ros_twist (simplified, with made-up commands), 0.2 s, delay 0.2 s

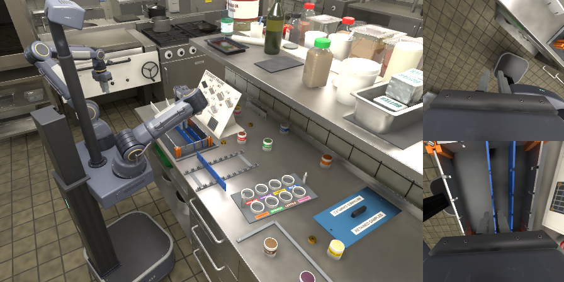R 483 -40 96, 0 0 -100, 97 -25 0, 18. L 260 400 250, 0 -1 -100, 30 -96 1, 18. Base. Camera -381 -1156 1009, 57 58 -59, 71 -70 0

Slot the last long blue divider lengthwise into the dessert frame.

right_twist: {linear: {x: -0.070, y: -0.214, z: 0.005}, angular: {x: 0.00, y: 0.00, z: 0.00}}
right_gripper: {position: 0.021}
left_twist: {linear: {x: 0.000, y: -0.003, z: 0.001}, angular: {x: 0.00, y: 0.00, z: 0.00}}
left_gripper: {position: 0.018}
cmd_vel: {linear: {x: 0.000, y: 0.000}, angular: {z: 0.00}}
